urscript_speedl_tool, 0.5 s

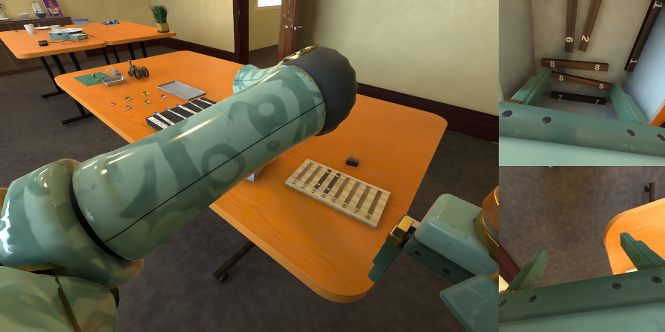R 192 259 81, 1 100 -1, -66 1 75, 110. L 7 388 515, -1 100 0, 48 0 88, 89. Camera 1146, 0 63 78, 100 0 0

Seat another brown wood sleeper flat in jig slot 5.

speedl(in_tool([0.000, 0.000, 0.000, 0.00, 0.00, 0.00]), a=5) # right
rq_move(0) # right
speedl(in_tool([-0.002, 0.002, -0.112, 0.00, 0.00, 0.00]), a=5) # left
rq_move(57) # left
